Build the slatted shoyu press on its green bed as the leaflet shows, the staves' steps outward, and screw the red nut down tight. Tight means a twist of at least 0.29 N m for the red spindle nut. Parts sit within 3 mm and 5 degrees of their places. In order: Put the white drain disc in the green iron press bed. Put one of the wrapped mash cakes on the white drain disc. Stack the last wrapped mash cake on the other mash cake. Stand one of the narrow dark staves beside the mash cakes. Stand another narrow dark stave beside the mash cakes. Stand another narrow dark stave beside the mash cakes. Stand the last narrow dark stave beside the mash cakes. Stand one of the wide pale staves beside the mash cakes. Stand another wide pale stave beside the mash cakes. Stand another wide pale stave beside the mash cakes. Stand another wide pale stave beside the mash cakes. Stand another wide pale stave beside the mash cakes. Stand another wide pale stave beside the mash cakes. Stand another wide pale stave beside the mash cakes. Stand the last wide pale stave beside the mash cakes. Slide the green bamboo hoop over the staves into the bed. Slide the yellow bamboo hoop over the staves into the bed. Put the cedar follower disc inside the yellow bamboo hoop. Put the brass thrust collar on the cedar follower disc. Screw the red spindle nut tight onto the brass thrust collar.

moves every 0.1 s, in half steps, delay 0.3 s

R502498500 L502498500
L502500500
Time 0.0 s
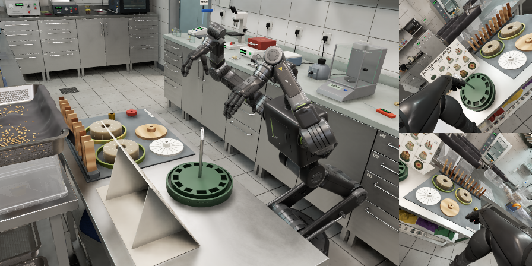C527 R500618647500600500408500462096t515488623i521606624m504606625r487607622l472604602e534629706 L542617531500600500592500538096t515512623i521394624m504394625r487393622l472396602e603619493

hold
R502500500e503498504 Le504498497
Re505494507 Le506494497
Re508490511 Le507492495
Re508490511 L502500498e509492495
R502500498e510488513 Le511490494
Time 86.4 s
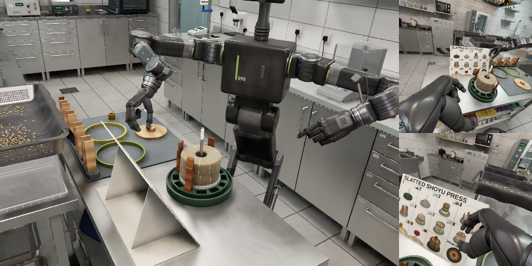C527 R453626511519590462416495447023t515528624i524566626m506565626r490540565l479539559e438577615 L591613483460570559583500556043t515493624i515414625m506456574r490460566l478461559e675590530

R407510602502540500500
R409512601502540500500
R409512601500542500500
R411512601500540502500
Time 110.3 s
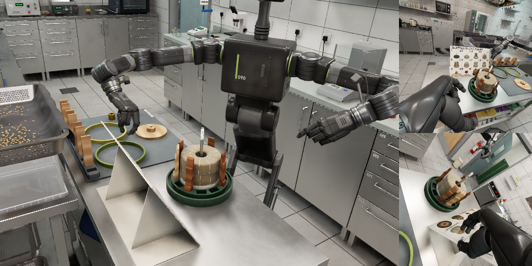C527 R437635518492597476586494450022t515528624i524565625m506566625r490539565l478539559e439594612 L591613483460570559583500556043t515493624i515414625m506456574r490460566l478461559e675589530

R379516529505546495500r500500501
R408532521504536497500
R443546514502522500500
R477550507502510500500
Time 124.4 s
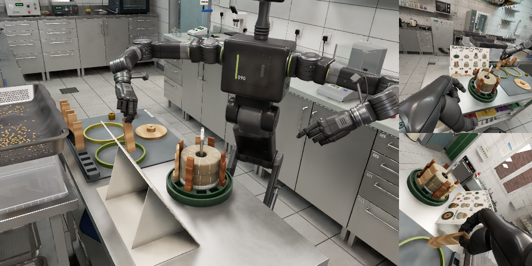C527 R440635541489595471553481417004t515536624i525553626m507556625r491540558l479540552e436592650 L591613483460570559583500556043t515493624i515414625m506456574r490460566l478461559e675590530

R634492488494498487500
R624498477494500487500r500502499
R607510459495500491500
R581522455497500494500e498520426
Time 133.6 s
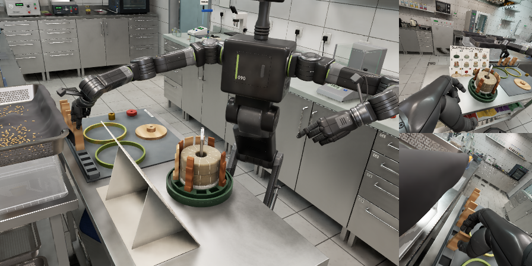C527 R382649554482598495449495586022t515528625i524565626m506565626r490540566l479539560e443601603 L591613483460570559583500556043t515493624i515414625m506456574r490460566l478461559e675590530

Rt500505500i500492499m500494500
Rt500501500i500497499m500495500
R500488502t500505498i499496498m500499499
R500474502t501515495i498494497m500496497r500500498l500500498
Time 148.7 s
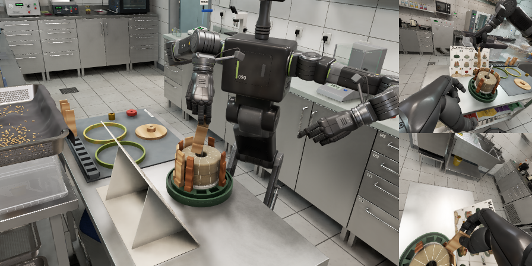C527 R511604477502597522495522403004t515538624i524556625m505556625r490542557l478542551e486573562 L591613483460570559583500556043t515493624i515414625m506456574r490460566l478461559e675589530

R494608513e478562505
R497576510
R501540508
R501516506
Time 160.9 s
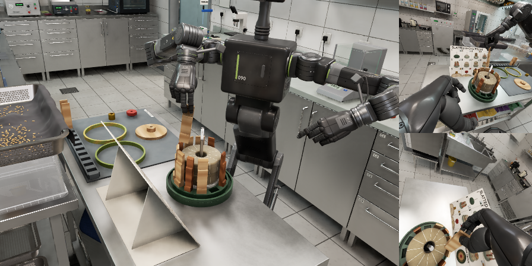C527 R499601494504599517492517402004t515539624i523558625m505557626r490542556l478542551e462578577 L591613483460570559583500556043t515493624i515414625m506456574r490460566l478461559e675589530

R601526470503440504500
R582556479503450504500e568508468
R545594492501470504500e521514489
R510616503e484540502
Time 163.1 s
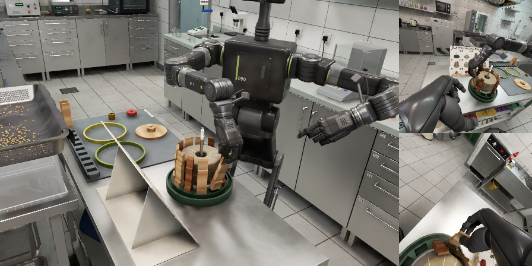C527 R529639485487597518551522417004t514538625i523557625m505557626r490543556l478542550e482591563 L591613483460570559583500556043t515493624i515414625m506456574r490460566l478461559e675590530

R505504503
R508500501
R505498503497500496500
R499496506495500493500
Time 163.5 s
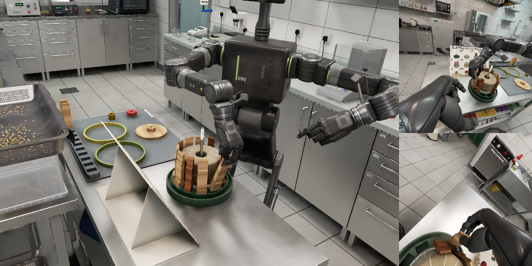C527 R529641486485597518555523420004t514538625i523557625m505557626r490543556l478542550e482592563 L591613483460570559583500556043t515493624i515414625m506456574r490460566l478461559e675590530

R484496512492500485500
R472496516491500479500
R464498519489500475500
R464500519488500473500
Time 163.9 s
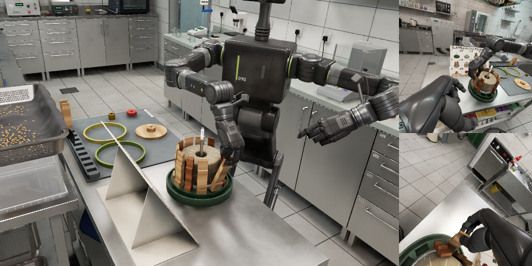C527 R530641486488598516555521419004t514538625i523557625m505556626r490543556l478542550e481593563 L591613483460570559583500556043t515493624i515414625m506456574r490460566l478461559e675590530

R468502519489500475500
R472504516491500479500
R480508513494500485500
R485512510497500490500
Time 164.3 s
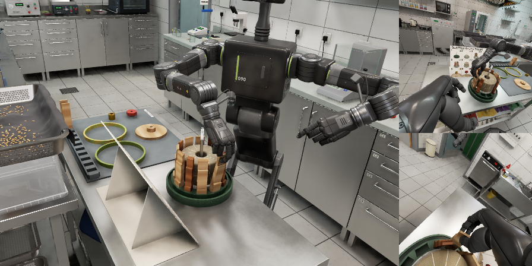C527 R524641488503600509558506418004t514538625i523557625m505556626r490543556l478542550e470599571 L591613483460570559583500556043t515493624i515414625m506456574r490460566l478461559e675590530

R493512505
R493512505
R496510503
R497508505
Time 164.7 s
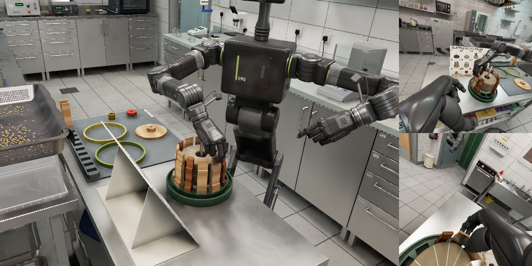C527 R521643490514599505558496418004t514538625i523557625m505556626r490543556l478542550e464604576 L591613483460570559583500556043t515493624i515414625m506456574r490460566l478461559e675590530

hold
hold
hold
Rt501517494i499492497m501491496
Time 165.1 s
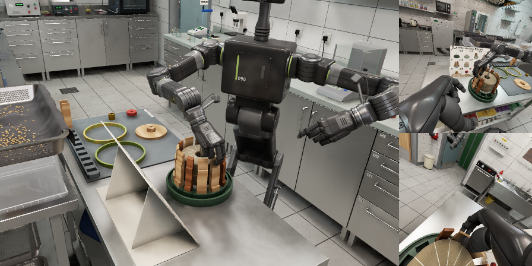C527 R520645490515599505558495418004t514538625i523557625m505556626r490543556l478542550e464606577 L591613483460570559583500556043t515493624i515414625m506456574r490460566l478461559e675590530

R500498502t500506498i500497499m500497499
Rt500499500i500501500m499500500
R500494502t500499500i500501500m499501500
R498482502t500499500i500502500m500502500
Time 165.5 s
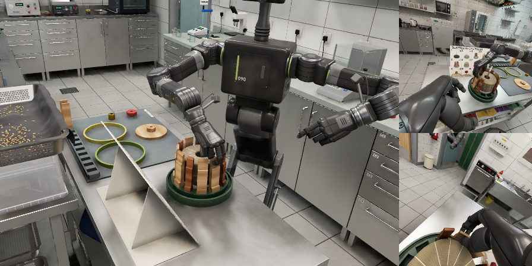C527 R520645490515599505558495418004t515538625i523557625m506557626r490543556l478542550e464606577 L591613483460570559583500556043t515493624i515414625m506456574r490460566l478461559e675590530

R499464504t500498500i500502500m500503500e496478499
R499428504t500493500i500506500m500505500r500499501l500499501e495458495
R493398507498504500500t500492499i500508500m500506499r500497503l501497503e492448497
R474380520498514500500t500495499i500505500m501505499r500498506l500499504e476440513
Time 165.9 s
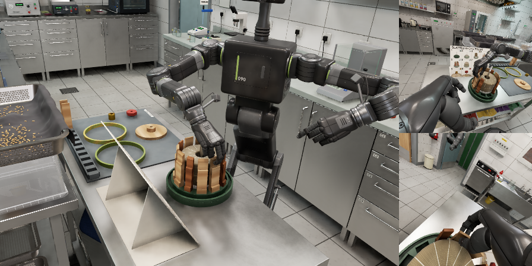C527 R520643490515599505558495418009t514535625i523559625m505559626r490543556l478542550e464606577 L591613483460570559583500556043t515493624i515414625m506456574r490460566l478461559e675590530

R451390539500528500500i500501501l500499503e457442536
R421420559500542498500r500500503l501499505e436454565
R401456572500554498500t501500500i500499500r500500502l501499504
R388490580502560498500r500500502l501500504
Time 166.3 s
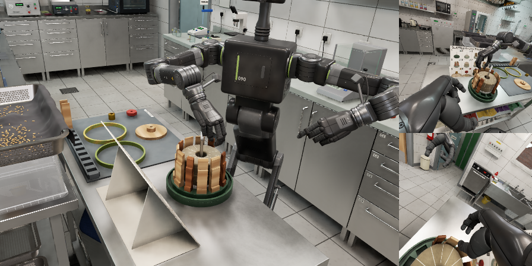C527 R517624492515599503552495415022t514529624i523566625m506565625r490540561l478540554e461596577 L591613483460570559583500556043t515493624i515414625m506456574r490460566l478461559e675590530

R390504582502562500500r500500502
R390514582502562500500r500500502
R392514580500562500500r500500502
R392516580500562500500e468496601
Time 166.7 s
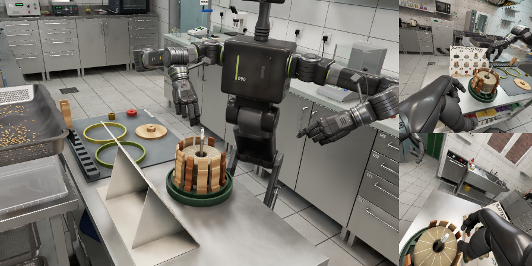C527 R497616506516599497517494402022t515528624i523565625m506566625r490540564l479539559e447590594 L591613483460570559583500556043t515493624i515414625m506456574r490460566l478461559e675590530

R392516580500562500500
R390516582502562498500
R390516582502562498500
R392516580502560500500
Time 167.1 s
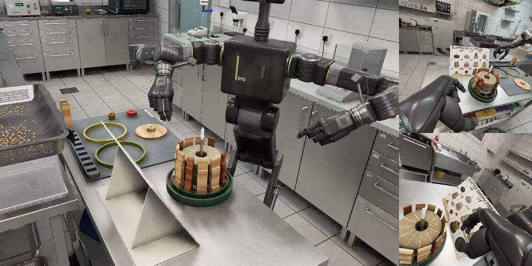C527 R474620521513599490474494404022t515528624i523565625m506566625r490540566l479539560e437590615 L591613483460570559583500556043t515493624i515414625m506456574r490460566l478461559e675590530

R392516580500562500500
R392516580500562500500
R392518580500562500500e505494564
R392516578502560500500
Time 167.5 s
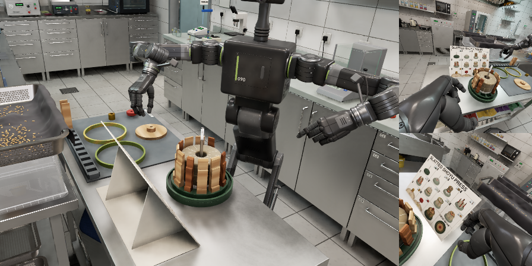C527 R452623536509599486436495423022t515528624i523565625m506566625r490540566l479539560e434591633 L591613483460570559583500556043t515493624i515414625m506456574r490460566l478461559e675591530

R392514578502562500500
R392518578502562502500
R394516577500562502500
R392516578500562500500
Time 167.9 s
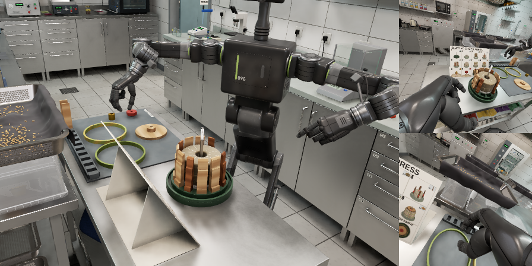C527 R429626552503598483410495457022t515528624i523565625m506566625r490540566l479539560e435590647 L591612483460570559583500556043t515493624i515414625m506456574r490460566l478461559e675590530

R394514577500562500500
R392516578500562502500
R393516575500562502500
R393516575500562500500
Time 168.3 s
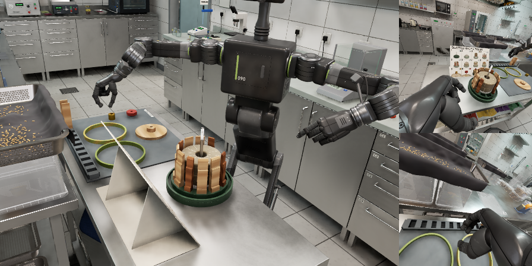C527 R407630567496598483400496500022t515528624i523565625m506566625r490540566l479539560e436590654 L591613483460570559583500556043t515493624i515414625m506456574r490460566l478461559e675590530

R393516575500562500500e496500482
R393516575500560502500e494502471
R393514573500560502500e492504457
R397514573500560502500e490506441
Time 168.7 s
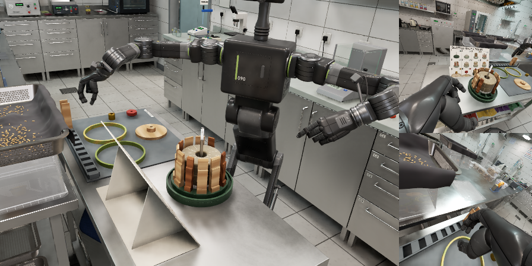C527 R384634582489598486409496542022t515528624i523565625m506566625r490540566l479539560e436591654 L591613483460571559583500556043t515493624i515414625m506456574r490460566l478461559e675590530

R402514566500556502500
R424528551500544502500
R452548533500528502500
R478550515502514502500
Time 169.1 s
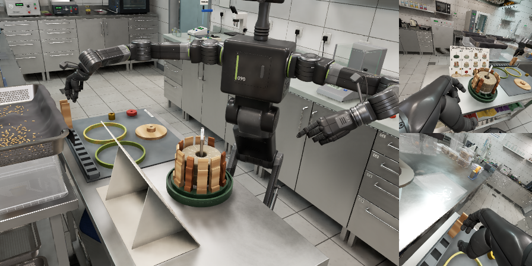C527 R362637597484598492435496575022t515528624i523565625m506566625r490540566l479539560e435592646 L590612483460571559583500556043t515493624i515414625m506456574r490460566l478461559e675590530

R493542505
R500524500
hold
hold
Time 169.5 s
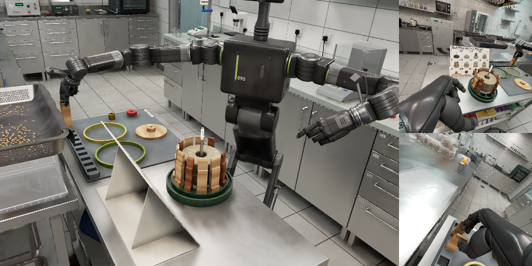C527 R353646603483598496449495586022t515528624i523565625m506566625r490540566l479539560e435595635 L590613483460571559583500556043t515493624i515414625m506456574r490460566l478461559e675590530

hold
hold
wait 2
R504498499
hold
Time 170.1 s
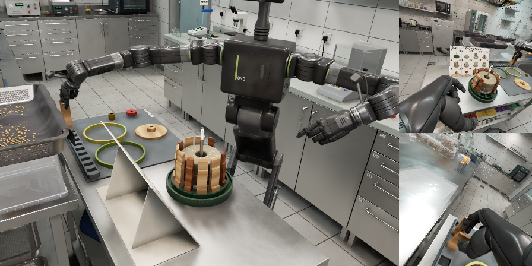C527 R353649603483598496449495586022t515528624i523565625m506566625r490540566l479539560e435596634 L590613483460571559583500556043t515493624i515414625m506456574r490460566l478461559e675590530

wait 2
Rt500503500i500496500m500496500
Rt500504500
Ri500495500m500496500
Rt500503500i500495500m500496500
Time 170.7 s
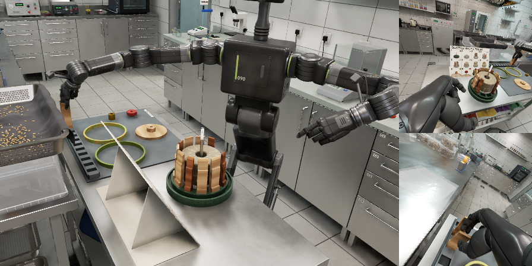C527 R353649603483598496449495586022t515529624i523565625m506566625r490540566l479539560e435596634 L590613483460571559583500556043t515493624i515414625m506456574r490460566l478461559e675590530

Rt500503500i500495500m500496500
Rt500503500i500495500m500496500
Rt500503500i500495500m500496500
Rt500501500i500494500m500496500
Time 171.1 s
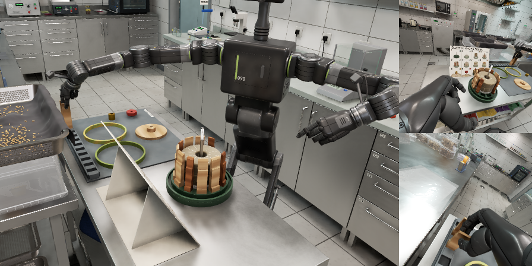C527 R353649603483598496449495586011t515533624i523558625m506560625r490540566l479539560e435596634 L590613483460571559583500556043t515493624i515414625m506456574r490460566l478461559e675590530

R502492500t500499500i500500499m500495500
R502476500t500507498i499496498m500498499
R506454499498496500500t501516495i498494497m500496497r500500497l500500498
R521426493498484500500t502524491i498490496m499494495
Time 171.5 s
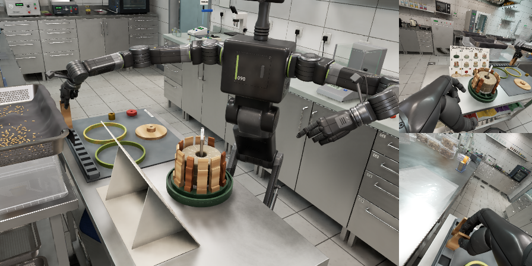C527 R353648603483598496449495586007t515533625i524554626m506556625r490540566l479539560e435596634 L590613483460571559583500556043t515493624i515414625m506456574r490460566l478461559e675590530

R542412484498468498500t502522492m499492496r500500497l501500497
R565418477499450496500i498489496m499491496r500500497
R581432471499438496500l501501498
R588438466499434496500t503520492r500500497l500500498
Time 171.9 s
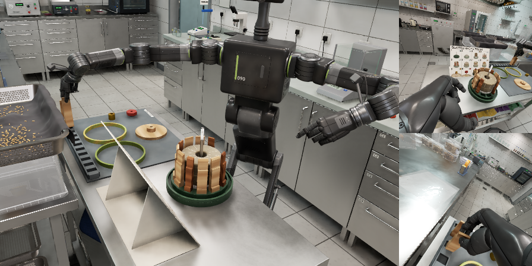C527 R355638601483598494443495582004t515536624i524554625m506556625r490540563l479539558e435594638 L590613483460571559583500556043t515493624i515414625m506456574r490460566l478461559e675590530

R588440464499432494500
R588440462501432494500r500501497l500500498
R586440462501432494500
R588440462501432494500r500501498l500501498
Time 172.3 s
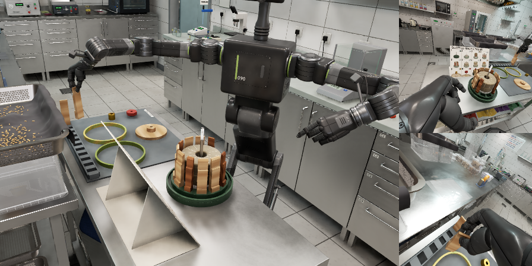C527 R372624595489599488415497552004t515536624i524554626m506556625r490540560l479540555e436590655 L591613484460571559583500556043t515493624i515414625m506456574r490460566l478461559e675590530

R588442462501430494500
R587446460501430494500
R585452460503432494500i497488495r500501499l500501499
R585458460503432495500
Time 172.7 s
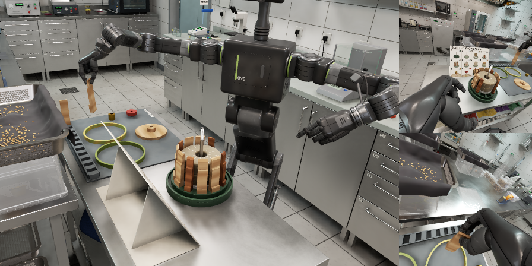C527 R389613588498599486400499508004t515536624i524554626m506556625r490541558l479540553e439587665 L591613483460571559583500556043t515493624i515414625m506456574r490460566l478461559e675590530

R585466460503432495500
R585476460503432495500r499501499l500501499
R587484458504432497500
R587490458504432497500
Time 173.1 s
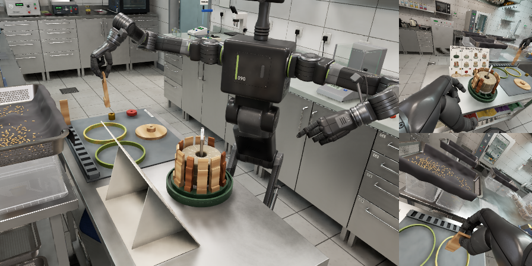C527 R407604581507599490408502462004t515536624i525554626m506556625r490542557l478541552e440586667 L591613484460571559583500556043t515493624i515414625m506456574r490460566l478461559e675590530

R589494459504432497500
R587498460504432497500e491494475 Le502500500
R587498460504432499500e492494469
R587498460504432499500e490494459
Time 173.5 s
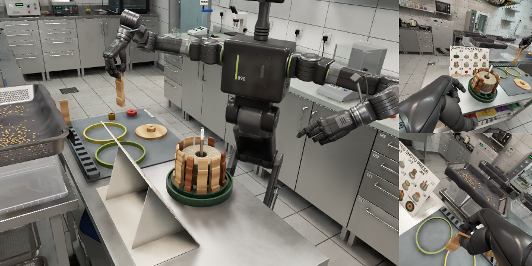C527 R425601573511599498435506424004t515536624i525554626m506556625r490543556l478542551e439586665 L591613484460571559583500556043t515493624i515414625m506456574r490460566l478461559e675590530

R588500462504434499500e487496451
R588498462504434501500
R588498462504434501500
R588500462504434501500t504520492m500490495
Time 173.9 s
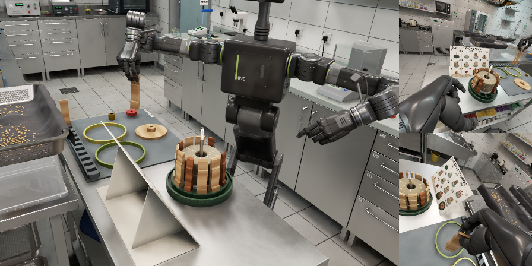C527 R443601566510599506477508403004t515536624i525554626m506556625r490543556l478542551e437585658 L591613483460571559583500556043t515493624i515414625m506456574r490460566l478461559e675590530

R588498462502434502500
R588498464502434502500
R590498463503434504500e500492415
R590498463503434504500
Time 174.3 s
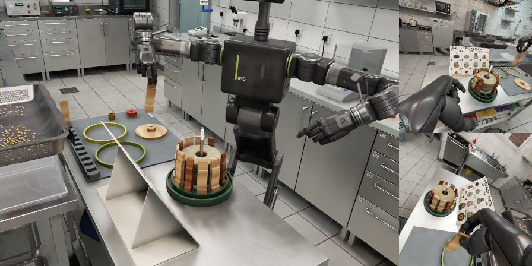C527 R460601559503599513523511403004t515536624i525554626m506556625r490543556l478542551e435584645 L591613483460571559583500556043t515493624i515414625m506456574r490460566l478461559e675590530

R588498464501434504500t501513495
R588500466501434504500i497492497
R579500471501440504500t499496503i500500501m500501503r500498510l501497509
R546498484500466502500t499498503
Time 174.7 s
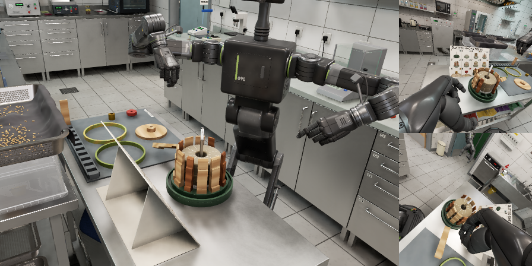C527 R478601551494599514564514424000t516544621i524550624m506550622r490543556l478542551e435583627 L591613483460571559583500556043t515493624i515414625m506456574r490460566l478461559e675591530

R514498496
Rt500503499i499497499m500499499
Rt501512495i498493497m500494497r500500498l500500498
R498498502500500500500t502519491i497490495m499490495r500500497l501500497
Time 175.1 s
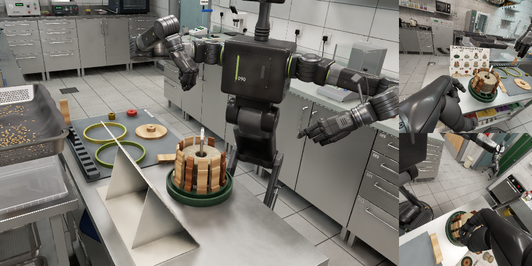C527 R491601546488599511585516449000t515541624i524551626m506551625r490540565l479539559e439583610 L591613483460570559583500556043t515493624i515414625m506456574r490460566l478461559e675591530

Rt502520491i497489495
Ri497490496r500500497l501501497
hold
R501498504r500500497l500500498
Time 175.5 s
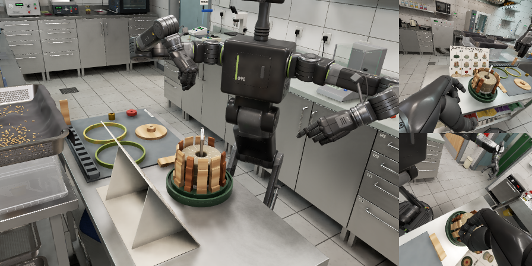C527 R491601546488599511585516449000t515544623i524550625m506549624r490541563l479539557e439583610 L591613483460571559583500556043t515493624i515414625m506456574r490460566l478461559e675591530

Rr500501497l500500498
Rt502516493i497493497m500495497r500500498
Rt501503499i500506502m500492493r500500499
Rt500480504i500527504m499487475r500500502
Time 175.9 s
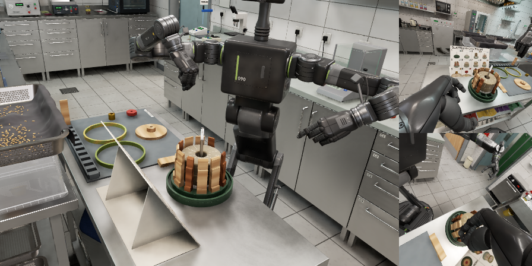C527 R491601546488599511585516449000t515545623i524550625m505548624r490541560l479540555e439583610 L591613483460570559583500556043t515493624i515414625m506456574r490460566l478461559e675591530

Rt498459503i495545501m499489460r500499503l501500502
Rt497455501i494541498m500500460r500500506l500500503
Rt500464497i495526496m501506479l500499503
Rt501480496i495513496m501506491
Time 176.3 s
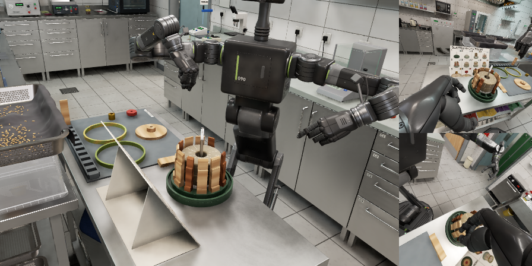C527 R491601546488599511585516449004t516534626i524568629m504538607r490541560l479540554e439582610 L591613483460570559583500556043t515493624i515414625m506456574r490460566l478461559e675591530

Rt501490497r500500502l500500502
hold
Rl501500502
hold
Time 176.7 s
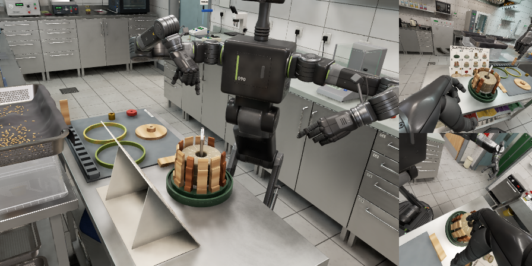C527 R491601546488599511585516449067t515491624i516603625m505543575r490541565l478539557e439582610 L591613483460570559583500556043t515493624i515414625m506456574r490460566l478461559e675591530

hold
B500500496
B500501483
B501501464
B501501448
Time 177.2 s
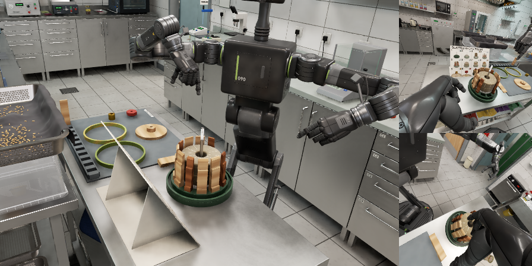C527 R491601546488599511585516449072t515488623i515606624m506544575r490540566l479539559e439583610 L591613483460570559583500556043t515493624i515414625m506456574r490460566l478461559e675591530

B502501442
B501502445
B501502458
B500501478
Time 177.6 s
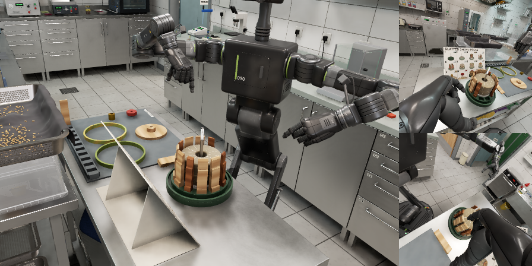C527 R484601554489599513579516440072t515488623i515606624m506544575r490540566l479539559e439582621 L577613481467570563588500547043t515493624i515414625m506456574r490460566l478461559e667591521

hold
hold
hold
L498498502
